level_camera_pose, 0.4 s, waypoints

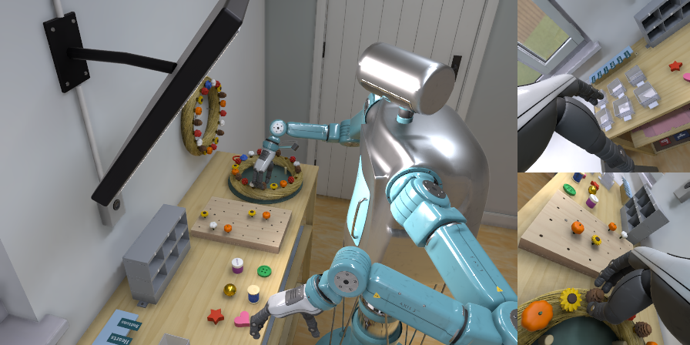R 11 976 1377, -2 100 3, -63 1 -78, 26, tips 16 25 124, 24 66 125, 7 65 124. L 50 753 547, 0 100 0, 100 0 -7, 96, tips 15 12 123, 21 -106 124, 4 -106 125. Base. Camera 1026, 0 56 83, 100 1 0
R503744594498600503437501422026t500500500i500500500m500500500 L513688387500600500600500493096t500500500i500500500m500500500 B500500500

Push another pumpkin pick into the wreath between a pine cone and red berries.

R504733580499600502443501418032t499498500i500504500m500505501
